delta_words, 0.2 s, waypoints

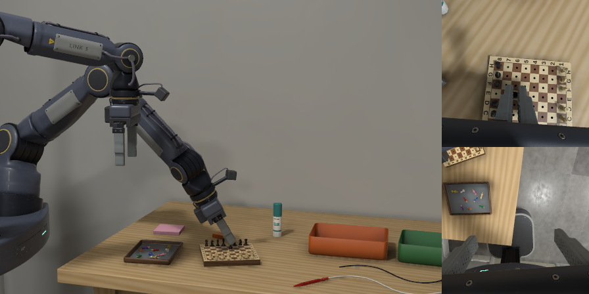R -215 259 1518, 0 100 0, -9 0 -100, 110. L 27 503 1686, 50 86 6, 11 1 -99, 6. Camera 1347, 0 15 99, 100 0 0

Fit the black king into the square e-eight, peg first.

R near 1 L up 7 tipaway 0 close 1
